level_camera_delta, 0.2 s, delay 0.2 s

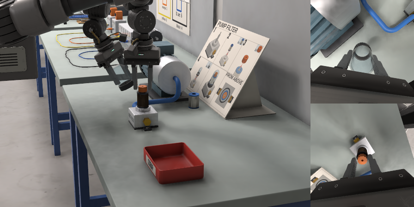R -44 463 1590, 0 100 0, -100 0 9, 35. L -126 504 1843, 44 90 -1, -53 25 -81, 57. Base. Camera 596, 0 31 95, 100 1 0

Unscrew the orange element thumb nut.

R500501501500507501465 L500500500500500500490 B500500500
